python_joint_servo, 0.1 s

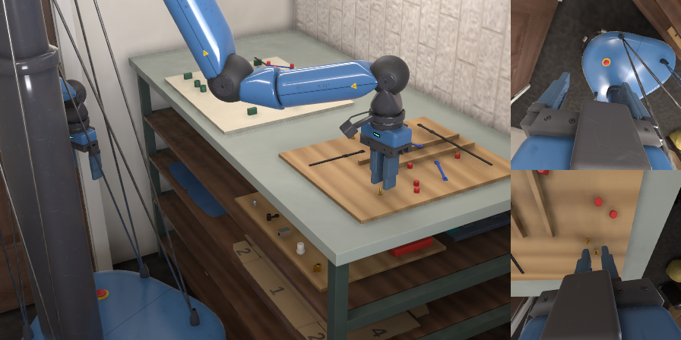R joints 70 18 84 0 -102 -54, 239 -654 822, 0 0 -100, -28 -96 0, 22. L joints 0 -37 99 0 -61 0, 150 216 628, 0 0 -100, 0 -100 0, 94. Torso joints 683. Base. Camera -894 -1244 1508, 69 56 -46, 62 -79 -4
right.servo_j([1.223, 0.317, 1.469, -0.003, -1.785, -0.944])
right.gripper.move(0.022)
left.servo_j([0.003, -0.653, 1.724, 0.000, -1.072, -0.003])
left.gripper.move(0.094)
torso.move(0.683)
base.move(0.000, 0.000, 0.000)

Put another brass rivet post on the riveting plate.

right.servo_j([1.223, 0.311, 1.446, -0.002, -1.756, -0.945])
right.gripper.move(0.018)
